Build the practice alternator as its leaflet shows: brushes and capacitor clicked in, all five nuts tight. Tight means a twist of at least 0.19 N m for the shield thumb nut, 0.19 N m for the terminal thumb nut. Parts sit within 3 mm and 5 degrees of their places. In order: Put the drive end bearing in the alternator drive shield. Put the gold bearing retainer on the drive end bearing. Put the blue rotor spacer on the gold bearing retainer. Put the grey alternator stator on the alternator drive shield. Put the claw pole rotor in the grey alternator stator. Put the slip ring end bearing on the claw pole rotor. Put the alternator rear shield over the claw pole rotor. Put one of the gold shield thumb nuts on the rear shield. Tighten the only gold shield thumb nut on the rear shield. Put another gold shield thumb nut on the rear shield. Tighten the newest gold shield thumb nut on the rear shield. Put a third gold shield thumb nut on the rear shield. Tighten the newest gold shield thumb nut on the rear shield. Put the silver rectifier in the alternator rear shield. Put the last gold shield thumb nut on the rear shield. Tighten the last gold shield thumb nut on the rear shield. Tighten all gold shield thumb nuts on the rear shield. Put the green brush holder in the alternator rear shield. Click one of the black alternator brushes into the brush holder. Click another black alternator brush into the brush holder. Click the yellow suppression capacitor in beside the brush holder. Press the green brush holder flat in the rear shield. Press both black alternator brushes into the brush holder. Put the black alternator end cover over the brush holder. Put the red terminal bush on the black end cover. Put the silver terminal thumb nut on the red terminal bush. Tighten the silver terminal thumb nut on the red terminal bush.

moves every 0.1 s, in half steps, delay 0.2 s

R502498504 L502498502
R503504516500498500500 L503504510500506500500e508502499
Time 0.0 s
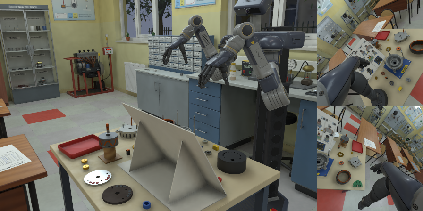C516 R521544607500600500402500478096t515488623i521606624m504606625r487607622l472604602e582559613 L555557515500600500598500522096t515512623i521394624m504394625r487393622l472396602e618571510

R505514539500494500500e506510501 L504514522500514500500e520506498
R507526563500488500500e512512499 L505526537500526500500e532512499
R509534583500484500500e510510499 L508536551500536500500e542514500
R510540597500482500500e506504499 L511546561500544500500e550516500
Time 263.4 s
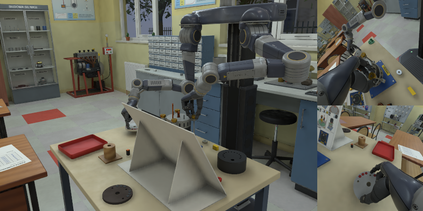C516 R462624583528592473430500428054t515501625i516593626m507545563r490543556l478541551e540585629 L536595527499600499542500409011t521467624i525437626m504444623r490460561l479460555e616536482

L506498505498568500500t491471487m501507497l500499498
L506498503498568498500t487472487m501505497r500499498
L508498503498568498500t484473488i496521492m501501499r500499498l500499499
L510496501498568500500t480476489i497520493m501499500l500499499e429482504
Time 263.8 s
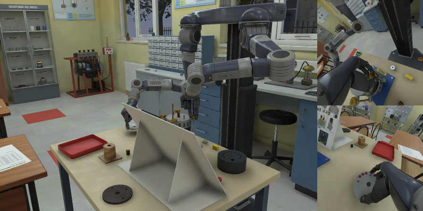C516 R462624583528592473430500428054t515501625i516593626m507545563r490543556l478541551e540585629 L535595527499600500501500400008t528466623i524436626m505449622r490459558l479460553e605534481

L510496499498566500500t477477490m501496501r500499499e435478504
L514498501498544498500t486477490i499522493m501496501r499499499
L513500493496518500500t509483493i498521493m499506497
Lt512492499i498516495
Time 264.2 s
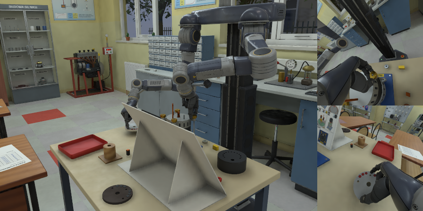C516 R462624584528592473430500428054t515501625i516593626m507545563r490543556l478541551e540585630 L534595529499600501450500413000t505454618i523437626m506447623r490458556l478458551e589531482

L501502486498500500500t510496500r500499500
Lm500510496
L500500498500500500500t510499501i498513496m500510496
hold
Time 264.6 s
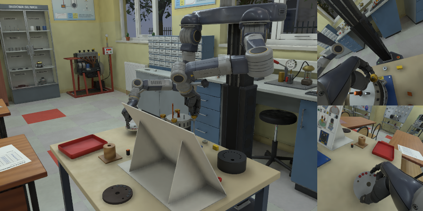C516 R462624584528592473430500428054t515501625i516593626m507545563r490543556l478541551e540585629 L536595529499600501447500415000t507449617i524441626m505444625r490457556l478458551e588531482

Lt508497501
Lt508496500m499511495
L502500500500500500500i497513495
L502500500t508495499i497514495m500512494
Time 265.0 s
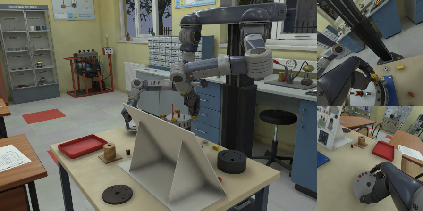C516 R462624583528592473430500428054t515501625i516593626m507545563r490543556l478541551e540585629 L535594530499600502446501416000t508450618i525443626m506444626r490457556l478458551e588531482

hold
Lt508496498m499512494
hold
hold
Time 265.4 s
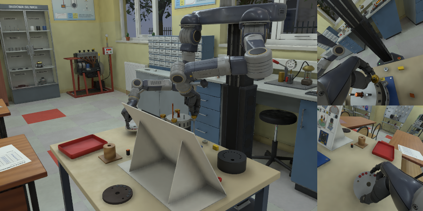C516 R462624583528592473430500428054t515501625i516593626m507545563r490543556l478541551e540585629 L536594531500600503445502416000t509449619i525446625m507443627r490457556l478458551e588532482

L499502486494494499500t507503500i498506497m500506496r500501501l501501501
L500504478492490499500t506516504i500495500m500494499r500502504l501501504
L500504478492490499500t504527505i499486500m501485500r500501506l501502507
L502504480494490499500t503531507i499487500m500487500r500501505l500501504
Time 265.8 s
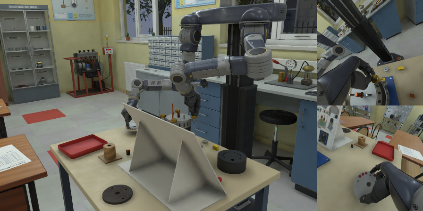C516 R462624583528592473430500428054t515501625i516593626m507545563r490543556l478541551e540585629 L536594531500600502446502416000t509449618i525446625m505444627r490457556l478458551e588532482

L504506480496490500500t504534508i499489500r500500502
L506510482498486500500t508531507i500496500r500500502l500500502
L505508492500456500500t509519503r500500502e543508494
L504500502498422502500t503499501r500500502e577512493
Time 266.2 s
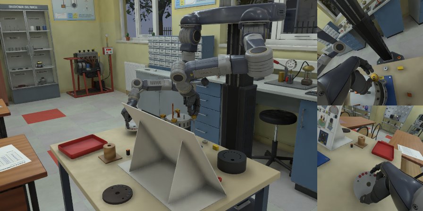C516 R462624584528592473430500428054t515501625i516593626m507545563r490543556l478541551e540585629 L535595528501600499452499412032t512477623i524430625m506429626r490459562l478460557e590532482

L506496505498404502500t500491500m500501500r500500502l500500501
L504498504500400502500t498490500m500501499e602512503
L498498500500400504500r500501501
L494500497498402504500t499497500m499501499r500501501
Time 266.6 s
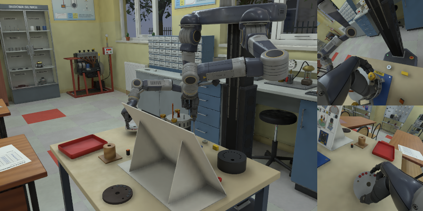C516 R463624583528592473430500428054t515501625i516593626m507545563r490543556l478541551e540585629 L537595528501600499508498400036t516480625i524430625m507429626r490459565l478460559e610534481

L496502500500406502500
L500500500500410502500i500501500m500499501
L502498502500438502500t500491500i500508500m500507501e535496509
Lt500487500i500510501m500511501
